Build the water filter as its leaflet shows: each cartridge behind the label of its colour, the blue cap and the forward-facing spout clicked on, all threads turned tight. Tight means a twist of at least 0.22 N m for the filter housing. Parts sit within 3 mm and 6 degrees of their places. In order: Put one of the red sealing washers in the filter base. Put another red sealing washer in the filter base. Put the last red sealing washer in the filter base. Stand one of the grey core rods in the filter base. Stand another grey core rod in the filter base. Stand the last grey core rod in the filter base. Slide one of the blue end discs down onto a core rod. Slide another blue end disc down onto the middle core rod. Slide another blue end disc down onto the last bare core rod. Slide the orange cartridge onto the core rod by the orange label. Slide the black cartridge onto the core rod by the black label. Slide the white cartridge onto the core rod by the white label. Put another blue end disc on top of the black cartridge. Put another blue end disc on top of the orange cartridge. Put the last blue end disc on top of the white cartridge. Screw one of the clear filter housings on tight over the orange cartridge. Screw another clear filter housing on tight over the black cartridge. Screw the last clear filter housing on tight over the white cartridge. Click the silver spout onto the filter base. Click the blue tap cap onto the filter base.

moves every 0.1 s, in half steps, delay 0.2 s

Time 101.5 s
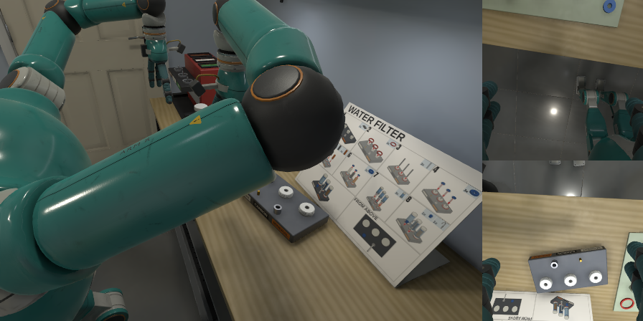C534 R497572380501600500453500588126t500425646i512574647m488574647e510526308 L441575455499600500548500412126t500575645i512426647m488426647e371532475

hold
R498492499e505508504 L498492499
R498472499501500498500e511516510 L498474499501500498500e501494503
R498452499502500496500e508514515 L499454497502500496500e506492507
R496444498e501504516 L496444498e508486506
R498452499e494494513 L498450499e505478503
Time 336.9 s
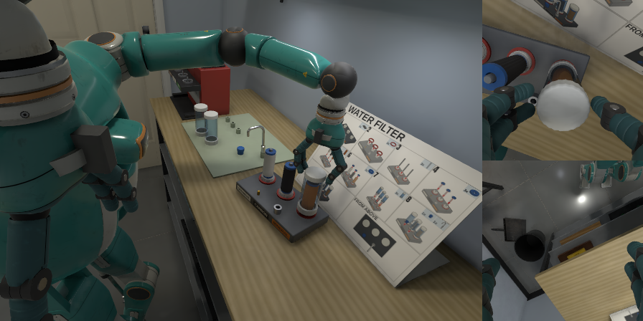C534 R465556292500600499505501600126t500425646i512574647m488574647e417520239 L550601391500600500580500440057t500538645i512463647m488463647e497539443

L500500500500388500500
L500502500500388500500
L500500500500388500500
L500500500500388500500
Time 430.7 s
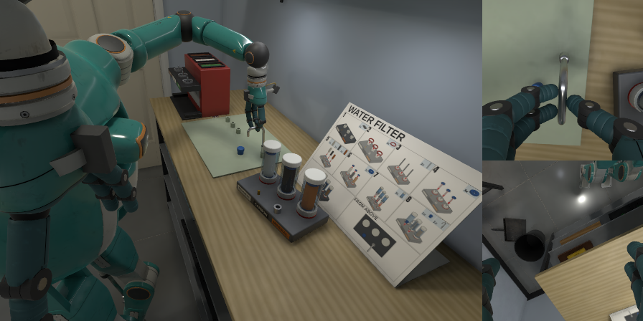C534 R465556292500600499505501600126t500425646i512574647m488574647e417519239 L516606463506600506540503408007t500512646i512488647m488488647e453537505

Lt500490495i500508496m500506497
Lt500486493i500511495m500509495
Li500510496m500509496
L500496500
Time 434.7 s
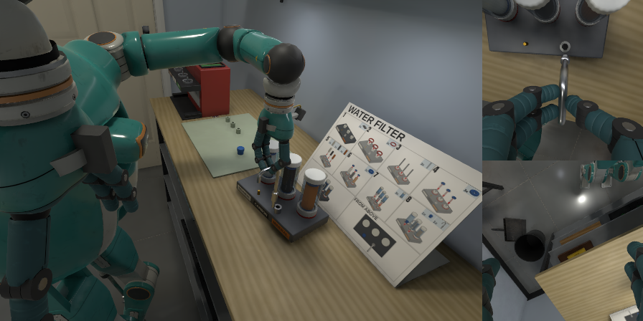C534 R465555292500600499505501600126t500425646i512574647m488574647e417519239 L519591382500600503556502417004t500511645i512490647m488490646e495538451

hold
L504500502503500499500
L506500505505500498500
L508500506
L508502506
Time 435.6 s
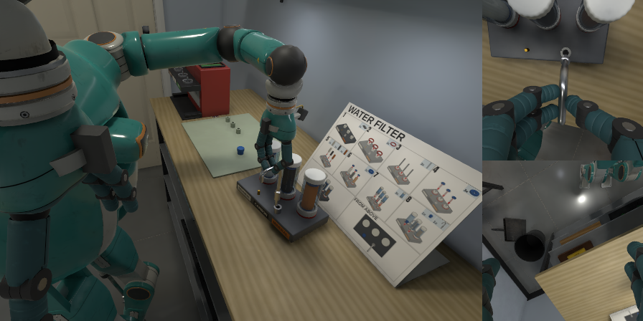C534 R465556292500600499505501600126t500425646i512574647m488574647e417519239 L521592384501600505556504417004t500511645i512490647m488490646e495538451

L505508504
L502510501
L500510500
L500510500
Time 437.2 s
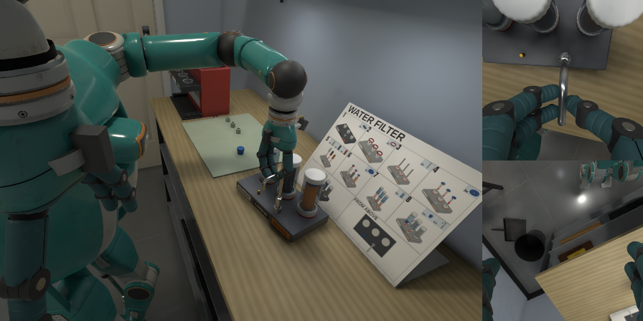C534 R465556292500600499505501600126t500425646i512574647m488574647e417519239 L523598385501600505556504417004t500511645i512490646m488490646e495542451

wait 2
Lt500491496i500508497m500507497
L500500500t500497499i500503499m500502499
Lt500501500i500499500m500499500
Lt500502500i500498500m500498500
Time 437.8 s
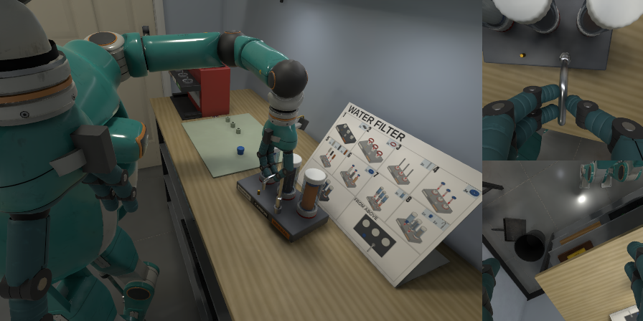C534 R465556292500600499505501600126t500425646i512574647m488574647e417519239 L523598385501600505556504417004t500511645i512490647m488490646e495542451

Lt500503500i500497500m500497500
Lt500503500i500497500m500497500
Lm500498500
hold
L498498499t500501500
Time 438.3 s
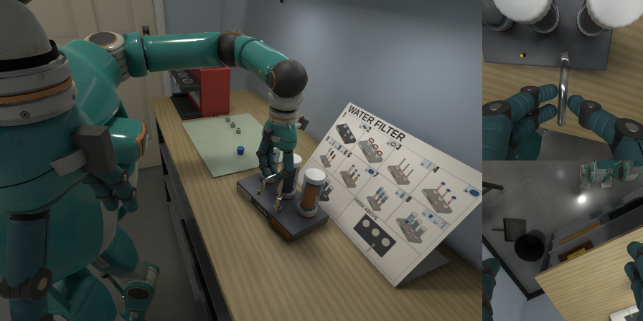C534 R465556292500600499505501600126t500425646i512574647m488574647e417519239 L523598385501600505556504417010t500514645i512487647m488486646e495542451

L495492497m500499500
L490486498t500496500i500505500m500504500
L489482495t500495500
L492482494t500495500i500506500m500505500
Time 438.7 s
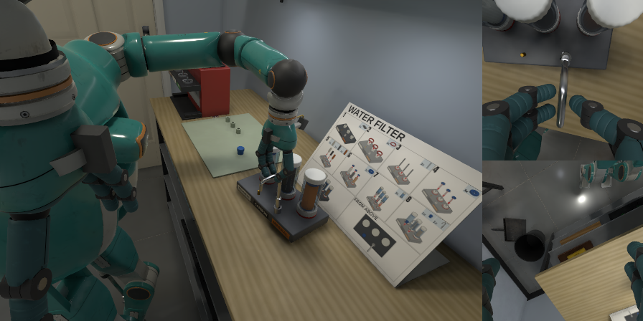C534 R465556292500600499505501600126t500425646i512574647m488574647e417519239 L522598385501600505556504417013t500516645i512485647m488485646e495541451

L495488496t500495500i500506500m500505500
Lt500495500i500506500m500505500
L500504500t500495500m500505500
L500510500t500499500i500502500m500501500
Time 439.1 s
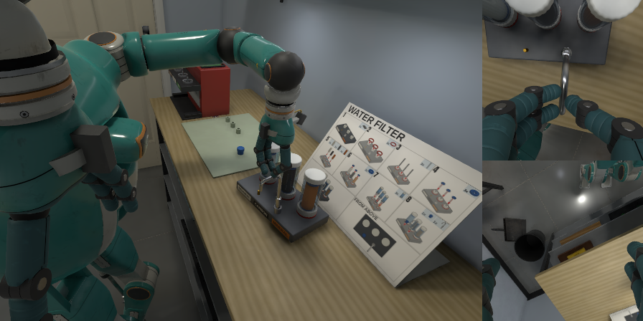C534 R465555292500600499505501600126t500425646i512574647m488574647e417519239 L521594384501600505556504417002t500510646i512491647m488490646e495540451

L500512500t500496498i500504498m500503499
L502508501t500491496i500508496m500507497
L505504503t500487494i500511495m500510496
L506500505t500490495i500509496m500508497
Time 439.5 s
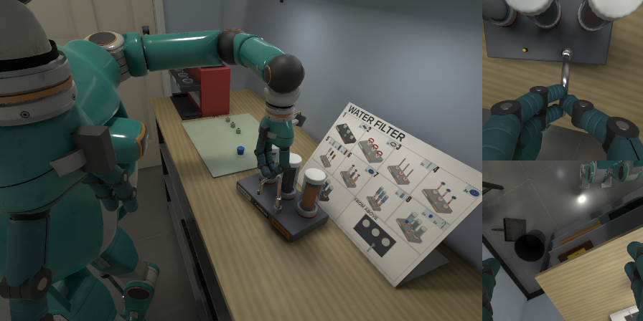C534 R465556292500600499505501600126t500425646i512574647m488574647e417519239 L521596384501600505556504417000t500506645i512495647m488494646e495540451

L508500506t500494498i500506498m500504499
L510502507t500497498i500504498m500502499
L508506506
L503510504
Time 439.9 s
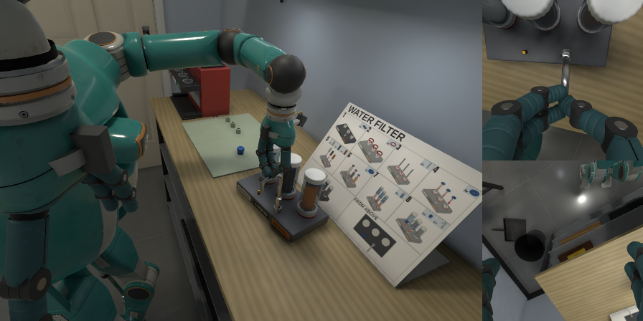C534 R465556292500600499505501600126t500425646i512574647m488574647e417519239 L522596385501600505556504417000t500504645i512496646m488496646e495540451

L501516503
L501520503t500496499
hold
hold
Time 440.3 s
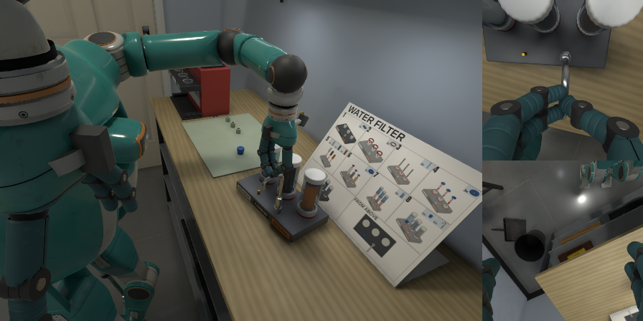C534 R465555292500600499505501600126t500425646i512574647m488574647e417519239 L522596385501600504556503417000t500505644i512496646m488496646e495541452

L502508505
L502500505
L501498503
hold
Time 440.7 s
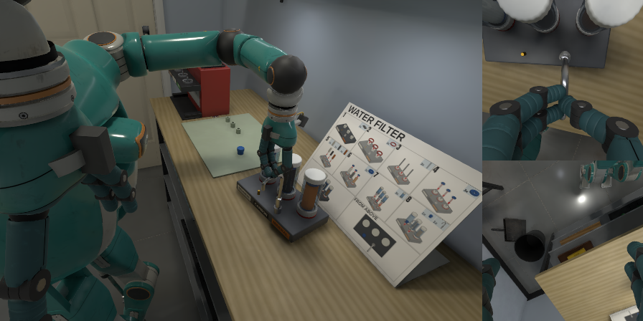C534 R465556292500600499505501600126t500425646i512574647m488574647e417519239 L522596385501600504556503417000t500504644i512495646m488495646e495541452

hold
hold
L497476505
L496452514500502500500i500504499m500502499
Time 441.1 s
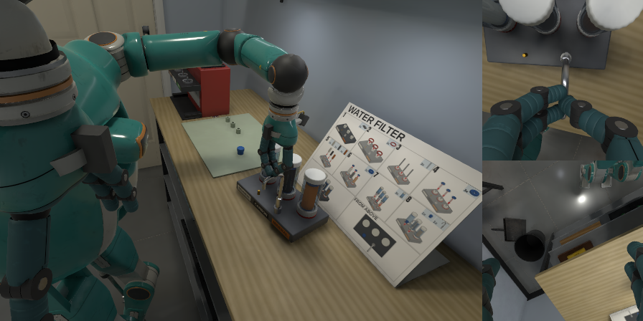C534 R465555292500600499505501600126t500425646i512574647m488574647e417519239 L523596385501600505556504417000t500504645i512496646m488495646e495541452

L494448537498504499500t500503500i500497500m500496500
L487462565500508500500t500515501i500485501m500485501
L481482593499514502500t500521501i500482500m500484501
L477502613499516502500t500521501i500479501m500481501
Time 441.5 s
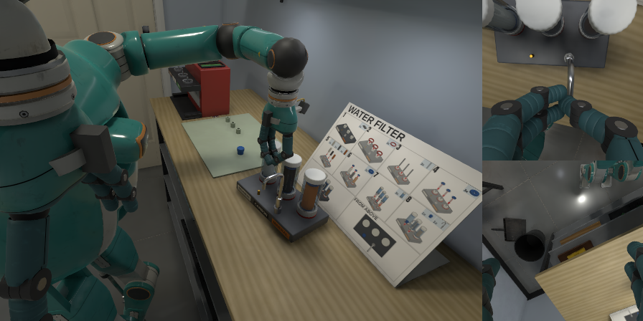C534 R465555291500600499505501600126t500425646i512574647m488574647e417519239 L522588389501600504555503417000t500505645i512496646m488495646e494537455

L475518623497516501500t500513500i500486500m500487500
L473524622497518501500i500492500
L475528619499518502500
L474530620499518502500
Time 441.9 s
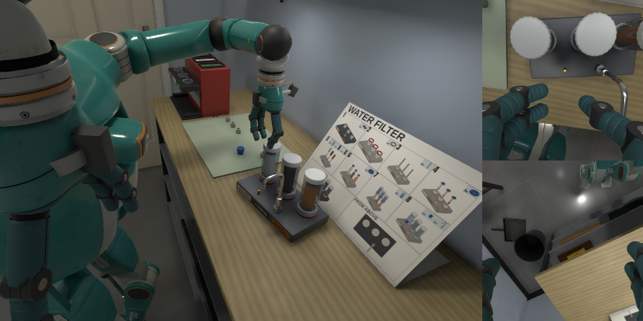C534 R465556292500600500505500600126t500425646i512574647m488574647e417519239 L517588411501600503546502411034t500527646i512475647m488476647e484537476

L476534621499516502500e411492582
L475538619499516502500
L477546615499516502500
L478554611500516500500
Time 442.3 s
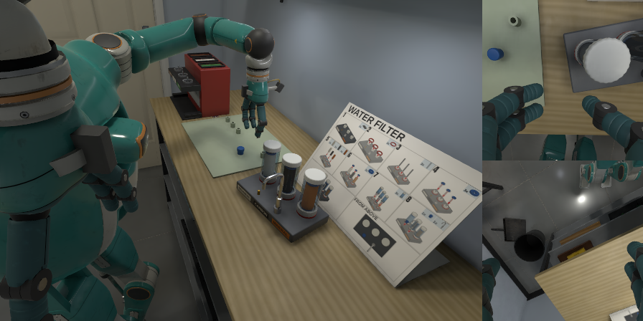C534 R465556292500600500505500600126t500425646i512574647m488574647e417519239 L511594437501600502534501406039t500529646i512472647m488472647e466537496

L481566602500514500500
L481578591500514500500
L485588568500510500500
L490592549500506500500
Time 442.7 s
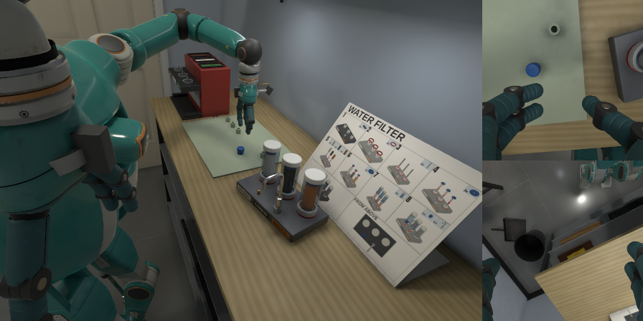C534 R465555292500600499505500600126t500425646i512574647m488574647e417519239 L506606461500600501523500403039t500529646i512472647m488472647e449536507

L495580524500504500500
L498560508
L499534502
hold
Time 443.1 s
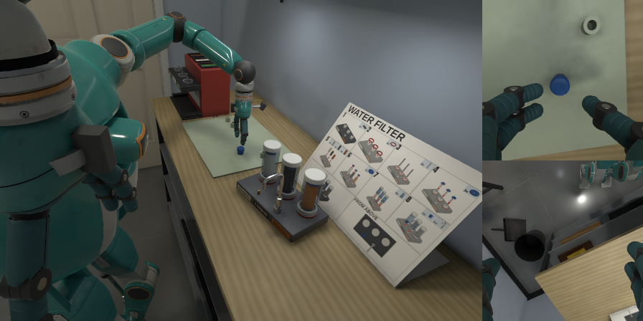C534 R465555292500600499505501600126t500425646i512574647m488574647e417519239 L504624472500600500517500401040t500529646i512472647m488472647e445540509

hold
hold
hold
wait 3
L499522502
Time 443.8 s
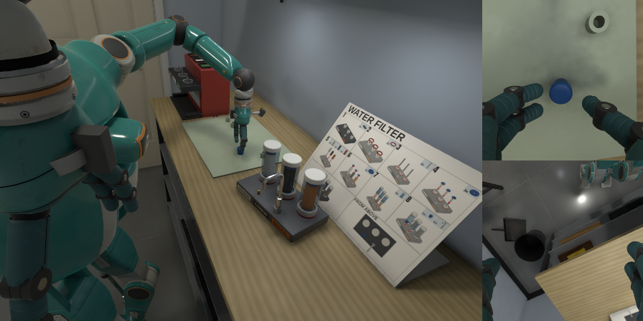C534 R465555292500600499505501600126t500425646i512574647m488574647e417519239 L504628472500600500517500401040t500529646i512472647m488472647e446541509

L498542504t500496500i500504500m500504500
L497534501t500495500i500505500m500505500
L500512500t500495500i500505500m500505500
Lt500495500i500505500m500505500
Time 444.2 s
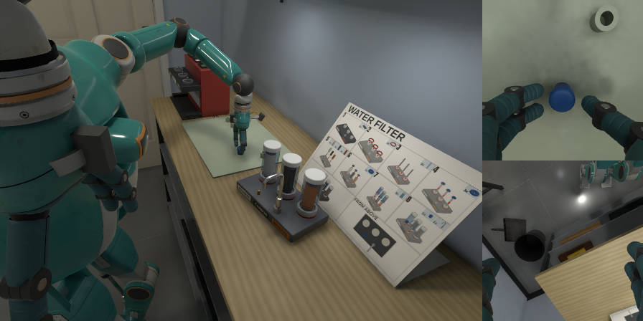C534 R465556292500600499505501600126t500425646i512574647m488574647e417519239 L504633472500600500517500401036t500527646i512474647m488474647e446543509

Lt500495500i500505500m500505500
Lt500495500i500505500m500505500
Lt500495500i500505500m500505500
Lt500498500i500505500m500505500
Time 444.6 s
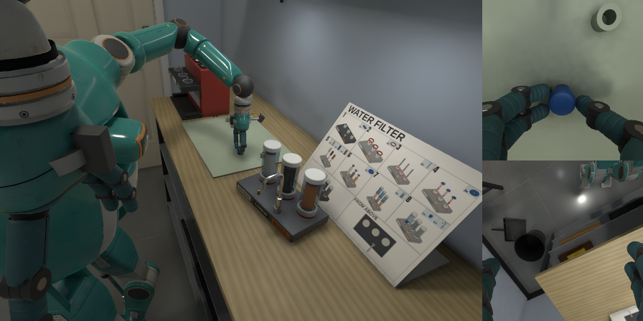C534 R465555292500600499505501600126t500425646i512574647m488574647e417519239 L504634472500600500517500401024t500521646i512480647m488480647e447544509

Lt500500499i500501500m500505500
Lt500495498i500504498m500503499
Lt500486495i500510496m500508497
Lt500479492i500514495m500512495
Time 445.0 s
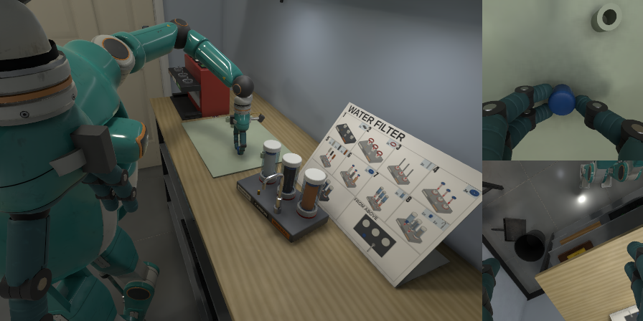C534 R465556292500600499505501600126t500425646i512574647m488574647e417519239 L504634472500600500517500401021t500521646i512482647m488484647e447544509

Lt500484494i500511496m500510496
L500496500i500512496
L500492500m500511496
L500486500
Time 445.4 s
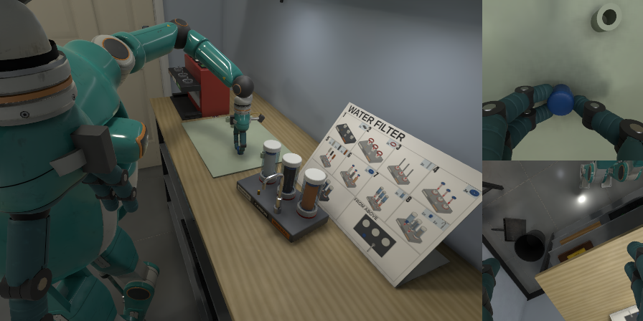C534 R465556292500600499505501600126t500425646i512574647m488574647e417519239 L504634472500600500517500401017t500518645i512482646m488484647e447544509

L500484500
L500488500
hold
hold
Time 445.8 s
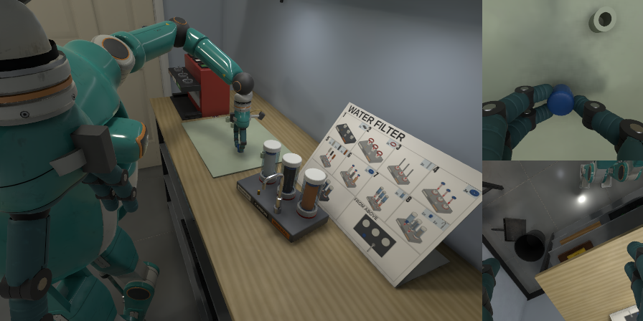C534 R465555292500600499505501600126t500425646i512574647m488574647e417519239 L504631472500600500517500401017t500518645i512482647m488484647e446543509

hold
L503484484500518500500e506490496
L507466466500538500500
L511448448500558500500
L513440435499574502500
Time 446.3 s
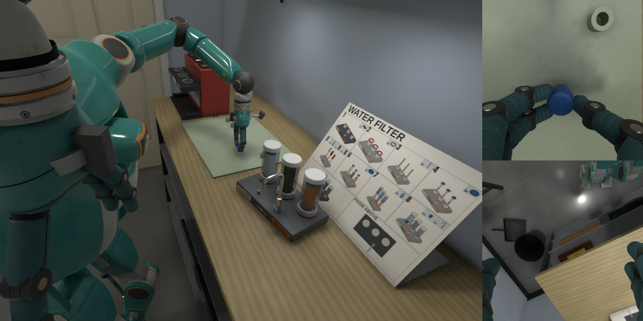C534 R465555292500600499505501600126t500425646i512574647m488574647e417519239 L504630471500600500512500401017t500518645i512482647m488484647e446542508

L517430431500582500500
L516428428500582500500
L516430428500582500500t500483493i500514495m500513495
L516430428500582500500t500481492i500515494m500514494
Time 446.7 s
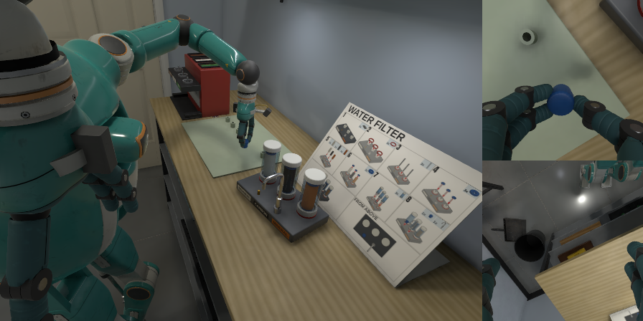C534 R465556292500600499505501600126t500425646i512574647m488574647e417519239 L507617458500600500462500407017t500518645i512482647m488484647e452541506

L516430428500584500500i500516494m500515494e551488467
L514430427500584500500t500480491i500517494e554486461
L514434427500584500500m500516494e554490457
L516438428500582500500e553490454
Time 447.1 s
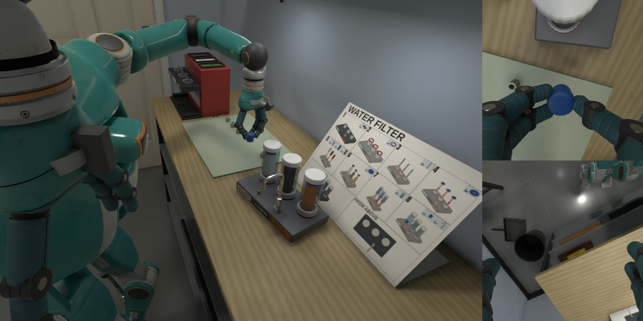C534 R465556292500600499505501600126t500425646i512574647m488574647e417519239 L510602443500600500416500446017t500517645i512482646m488484646e462539500

L516448428500584500500e553492448
L515462430500582500500e552496447
L515472430500580500500
L515494432500578500500
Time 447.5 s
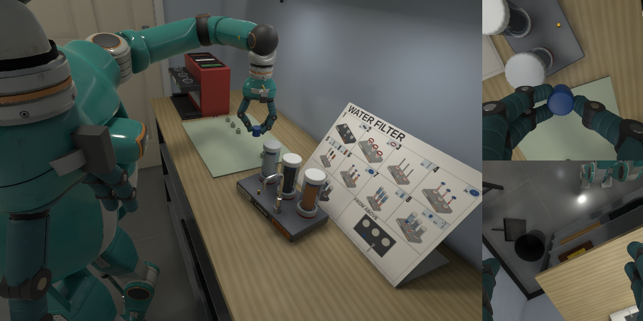C534 R465556292500600499505501600126t500425646i512574647m488574647e417519239 L514589428500600500400500505017t500517645i512483647m488484646e473537490

L515520441501568498500
L511548454500556500500
L506578468500538500500
L505596480498524499500
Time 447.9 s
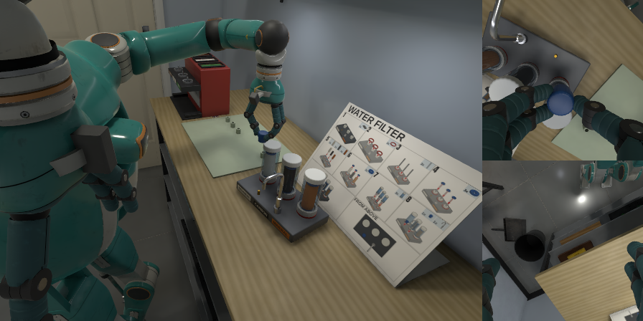C534 R465555292500600499505501600126t500425646i512574647m488574647e417519239 L517587413500600500418500558017t500517645i512483647m488484646e483539479

L502594490498512499500
L501578498
L498564499
L500550500
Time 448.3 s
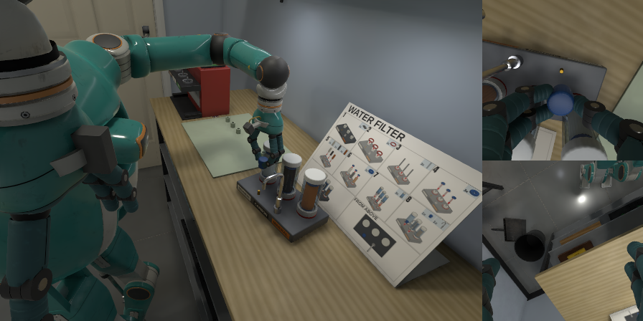C534 R465556292500600499505501600126t500425646i512574647m488574647e417519239 L518605408500600500432500573017t500517645i512483647m488484646e486549475

L500528500
L500510500
hold
hold
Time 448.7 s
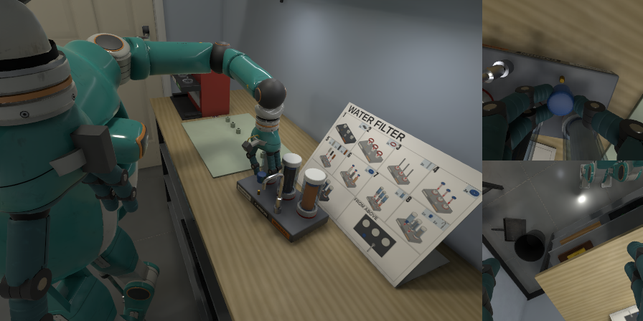C534 R465556292500600499505501600126t500425646i512574647m488574647e417519239 L518616408500600500432500573017t500517645i512483647m488484646e485554475

hold
L498504499
L496508498503500499500
L496510498
L499510497
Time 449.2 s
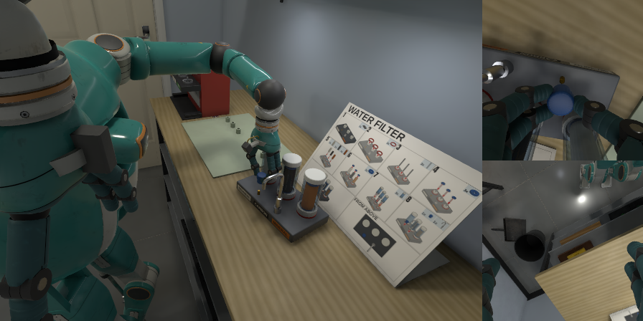C534 R465555292500600499505501600126t500425646i512574647m488574647e417519239 L518617408500600500432500573017t500517645i512483647m488484646e485554475

L498510499
L498510499
L498510499
L500512500
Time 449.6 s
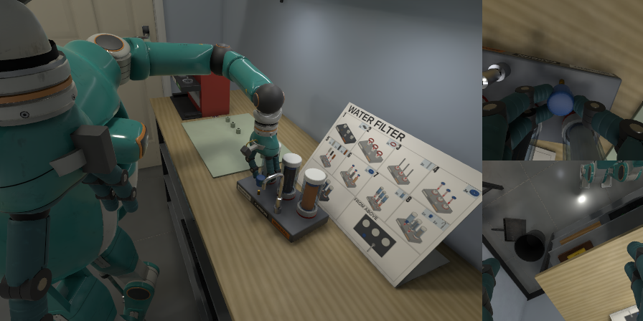C534 R465556292500600499505501600126t500425646i512574647m488574647e417519239 L517619408500600501432500573017t500517645i512483647m488484646e486556475

L500510500
L500510500
L500510500
L500510500
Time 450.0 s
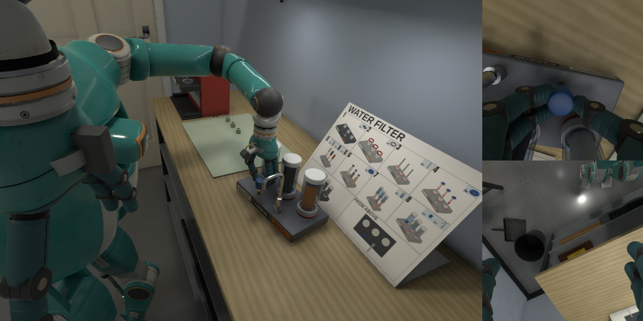C534 R465556292500600499505501600126t500425646i512574647m488574647e417519239 L517621408500600501432500573017t500517645i512483647m488484646e486557475

L500510500
L500512500
L500512500
L500510500
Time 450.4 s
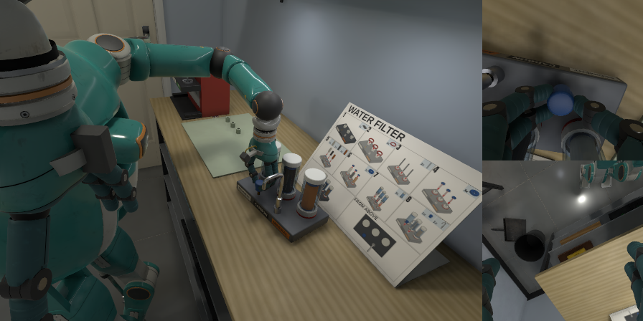C534 R465556292500600499505501600126t500425646i512574647m488574647e417519239 L517623408500600501432500573017t500517645i512483647m488484646e486558474

L500510500
L500512500
L500512500
L500510500
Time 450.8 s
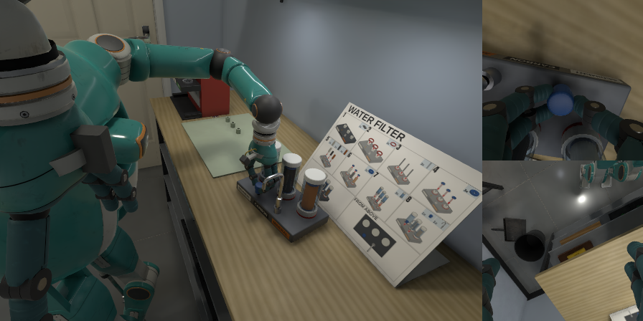C534 R465555292500600499505501600126t500425646i512574647m488574647e417519239 L517625408500600501432500573017t500517645i512483647m488484646e486559474

L500510500
L500510500
L500500500
hold
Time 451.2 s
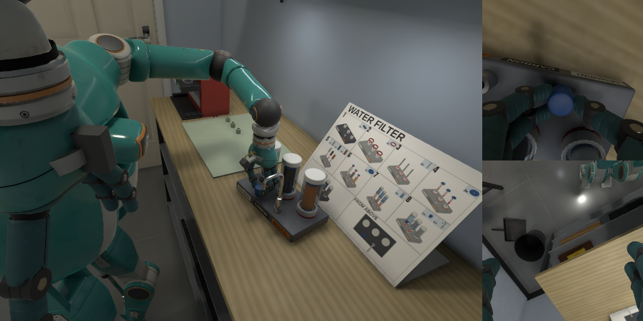C534 R465555292500600499505501600126t500425646i512574647m488574647e417519239 L517627408500600501432500573017t500517645i512483647m488484646e485560474

hold
hold
hold
hold
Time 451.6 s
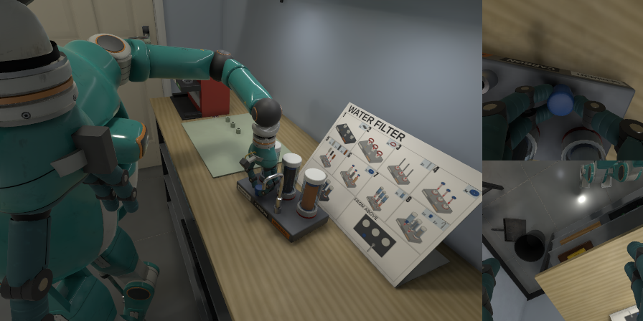C534 R465556292500600499505501600126t500425646i512574647m488574647e417519239 L517627408500600501432500573016t500517645i512483647m488484646e486560474

Lt500478490i500519493m500518492
L499504502t500476488i500520491m500519491
L499506502i500521491m500520491
L500508500
L500512500m500519491
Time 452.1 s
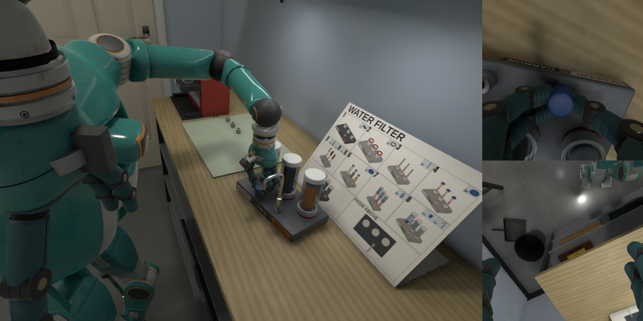C534 R465555292500600499505501600126t500425646i512574647m488574647e417519239 L517627408500600501432500573016t500517645i512483646m488484646e485560474

L499514502
L499516502
L502500501
hold
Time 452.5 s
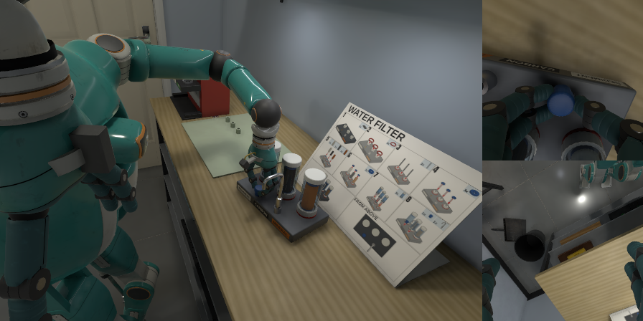C534 R465556292500600499505501600126t500425646i512574647m488574647e417519239 L517628407501600500432500573016t500517645i512483646m488485646e485560474

hold
hold
hold
hold
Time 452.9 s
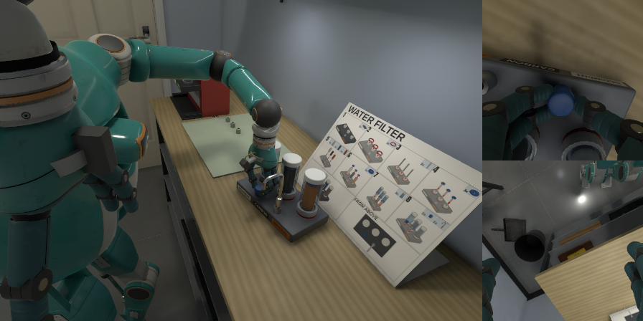C534 R465556292500600499505501600126t500425646i512574647m488574647e417520239 L517628407500600501432500573016t500517645i512483646m488485646e486560474

L499498502
L499496502
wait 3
L500498500t500487495i500510496m500510496
L500496500t500501500i500501500m500501500
L499474502t500502500i500499500m500499500
